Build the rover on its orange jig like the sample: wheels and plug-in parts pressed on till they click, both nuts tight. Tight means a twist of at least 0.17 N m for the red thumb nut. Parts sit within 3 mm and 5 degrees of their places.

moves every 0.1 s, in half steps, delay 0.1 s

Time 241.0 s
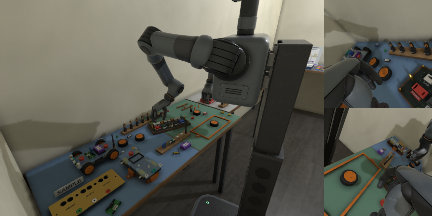C525 R580625543500600500440500420031t517514609i527579610m506544575r487540567e664559518 L493625485500600500596500530038t517481623i526426625m506426624r487460567e491512439

L518498516500462500500
L517498518500464500500
L519498519500464500500
L519498519500462500500
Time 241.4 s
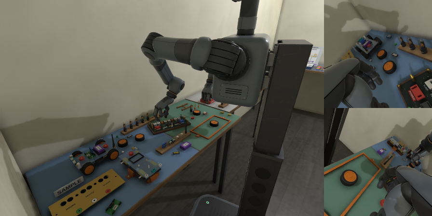C525 R581625543500600500440500420031t517514609i527579610m506544575r487540567e664559518 L497624489500600500583500555038t517481623i526426625m506426624r487460567e494517442

L520498517501462498500
L518498516501464498500
L517498518500464500500
L520500517500462500500
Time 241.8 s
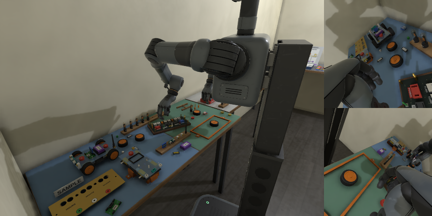C525 R581625543500600500440500420031t517514609i527579610m506544575r487540567e664559518 L501624492500600500565500576038t517481623i526426625m506426624r487460567e496523446

L517498518500462500500
L517498518500464500500
L517498518500464500500
L518500516500462500500
